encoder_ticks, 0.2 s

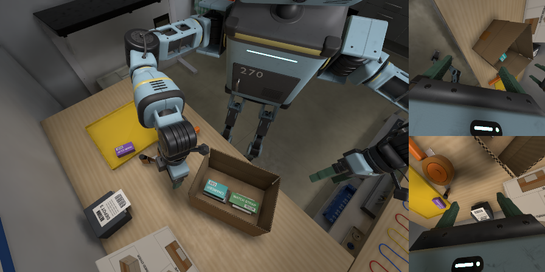R joints 122 24 -105 76 -88 89 91, 594 -187 222, 11 -20 -97, 66 75 -8, 87. L joints 86 69 -55 119 -84 78 76, 448 269 245, 22 -42 -88, 42 -78 47, 108. Torso joints 465. Base. Camera 746 -13 782, -49 -18 -85, -36 93 0
3438,2321,856,2915,1043,3058,3088,87,3029,2833,1423,3404,1096,2940,2916,108,465,0,0,2048

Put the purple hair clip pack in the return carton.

3441,2414,826,2958,1025,3016,2845,90,3028,2833,1422,3403,1095,2940,2915,108,466,0,0,2048
